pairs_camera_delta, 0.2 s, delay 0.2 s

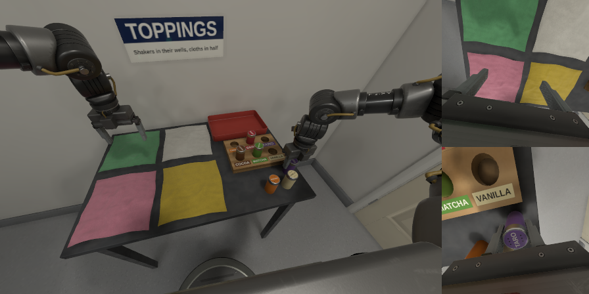R 305 77 644, 0 70 72, 97 -16 16, 41. L -343 -32 538, 0 70 72, 99 -11 10, 110. Base. Head -9 46. Camera 569, 0 -70 -72

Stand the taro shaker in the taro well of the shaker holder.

R: position x=-1 y=-18 z=-13 rotation rx=+0.1 ry=+0.0 rz=+0.0 grip=-10 | L: position x=+0 y=+0 z=+0 | base forward=+0 left=+0 turn_left=+0.0
